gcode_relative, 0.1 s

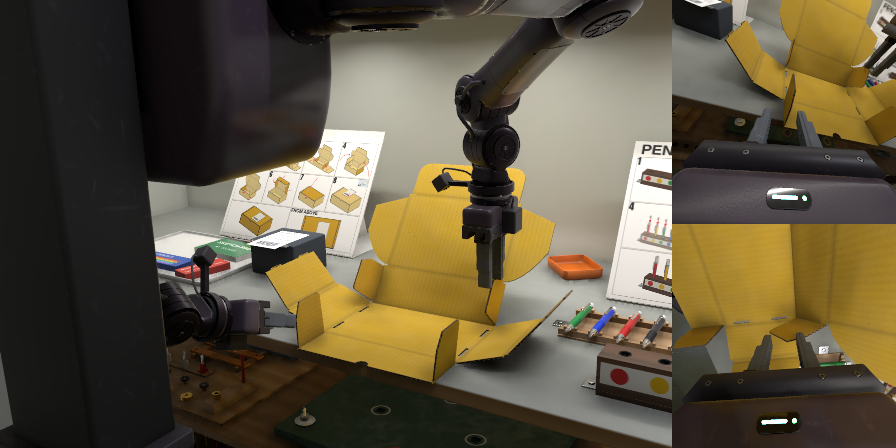R 538 -124 899, 2 0 -100, 100 0 2, 34. L 309 129 854, 93 -9 -36, 0 -97 24, 36. Base. Camera -454 -544 1264, 79 57 -25, 58 -82 -5

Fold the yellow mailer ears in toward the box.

T1 G91 G1 X0.0 Y0.0 Z0.0 A0.0 B0.0 C0.0 S34.0
T2 G91 G1 X0.5 Y-0.1 Z-0.4
